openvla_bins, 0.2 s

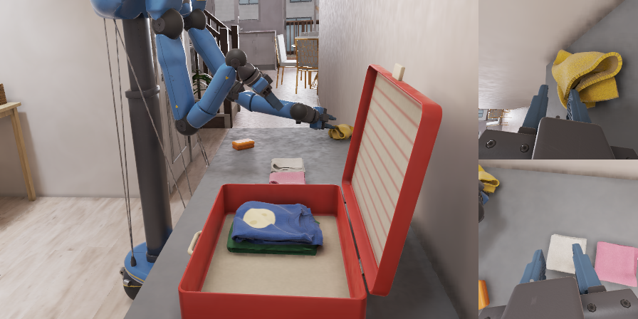R 136 -197 1558, 66 65 38, 23 30 -92, 40. L 425 -168 1974, 76 16 62, -15 99 -7, 30. Base. Camera 574, -4 -95 -32

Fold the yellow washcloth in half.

128 128 128 128 128 128 109 134 127 130 128 128 128 81 128 128 128
